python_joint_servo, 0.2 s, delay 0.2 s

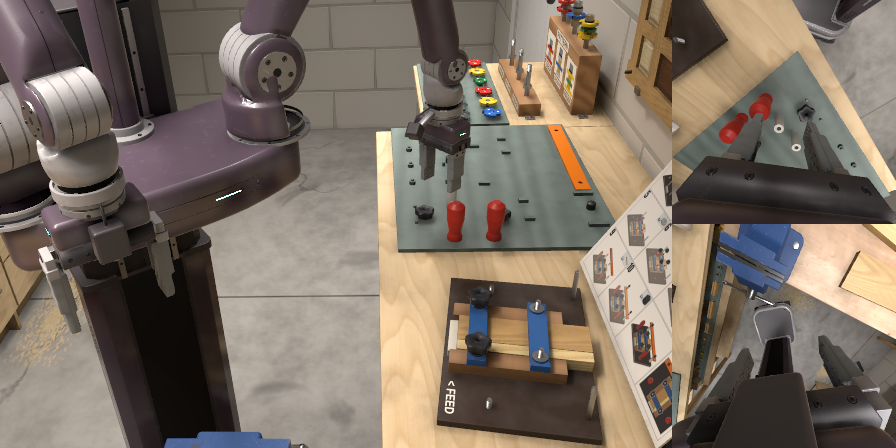R joints -11 -8 30 119 0 39 11, 321 -138 1162, 0 0 -100, 0 -100 0, 94. L joints 85 25 40 100 1 15 10, 89 521 986, 0 1 -100, -99 -11 -1, 57. Torso joints 859. Base. Camera 957 -245 1630, -72 44 -54, 55 84 -4
right.servo_j([-0.188, -0.145, 0.527, 2.081, 0.000, 0.680, 0.188])
right.gripper.move(0.094)
left.servo_j([1.486, 0.441, 0.693, 1.742, 0.016, 0.258, 0.175])
left.gripper.move(0.057)
torso.move(0.859)
base.move(0.000, 0.000, 0.000)

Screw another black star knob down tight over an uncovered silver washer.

right.servo_j([-0.189, -0.145, 0.527, 2.081, -0.001, 0.680, 0.189])
left.servo_j([1.622, 0.537, 0.709, 1.670, 0.006, 0.216, 0.555])
